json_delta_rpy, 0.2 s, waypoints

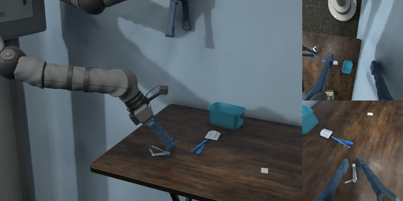R 747 55 40, 46 36 -81, 67 -74 5, 28. L 571 370 325, 0 0 -100, -12 99 0, 124. Camera 1487 -1040 678, -56 75 -35, 80 59 0

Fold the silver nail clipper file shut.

{"right": {"position": {"x": 0.7, "y": 0.7, "z": -4.5}, "rotation": {"roll": 0.0, "pitch": 0.0, "yaw": -0.2}}}
